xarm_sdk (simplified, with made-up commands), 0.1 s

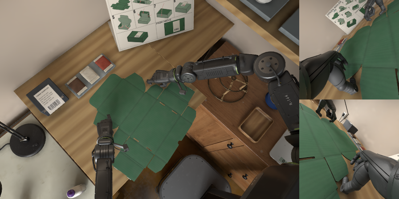R 640 -160 4, 16 13 -98, 77 61 21, 26, tips 13 13 91, 13 65 91, 5 37 62, -9 34 56, -18 33 50. L 647 131 4, 16 -12 -98, -77 60 -20, 26, tips 13 -13 91, 13 -66 92, 5 -36 63, -8 -34 56, -18 -33 50. Base. Camera 442 169 943, 17 -26 -95, -72 -69 6
right.set_servo_cartesian([639.7, -160.2, 3.9, 168.0, 0.0, 128.2])
right.set_gripper_position(272)
right.move_thumb(13.0, 12.7, 90.9)
right.move_index(13.3, 65.5, 91.4)
right.move_middle(5.5, 36.6, 62.4)
right.move_ring(-8.6, 33.7, 55.6)
right.move_little(-18.1, 32.8, 50.1)
left.set_servo_cartesian([646.8, 131.1, 4.3, -168.4, 0.2, -128.1])
left.set_gripper_position(271)
left.move_thumb(13.3, -12.8, 91.0)
left.move_index(13.1, -65.8, 91.7)
left.move_middle(5.4, -36.4, 62.6)
left.move_ring(-8.4, -33.6, 55.5)
left.move_little(-18.1, -32.7, 50.2)
base.move(0.0, 0.0, 0.0)

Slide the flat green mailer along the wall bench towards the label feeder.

right.set_servo_cartesian([638.6, -160.7, 3.7, 168.0, 0.0, 128.2])
right.set_gripper_position(271)
right.move_thumb(13.0, 12.3, 90.5)
right.move_index(13.2, 64.9, 91.2)
right.move_middle(5.4, 36.6, 61.7)
right.move_ring(-9.1, 33.8, 55.7)
right.move_little(-17.6, 32.8, 50.9)
left.set_servo_cartesian([656.2, 123.5, 4.3, -168.3, 0.3, -128.0])
left.move_thumb(13.8, -12.3, 90.7)
left.move_index(13.0, -65.9, 91.7)
left.move_middle(5.4, -36.4, 62.8)
left.move_ring(-8.5, -33.6, 55.6)
left.move_little(-18.2, -32.7, 50.6)
base.move(-0.1, -0.1, 0.0)
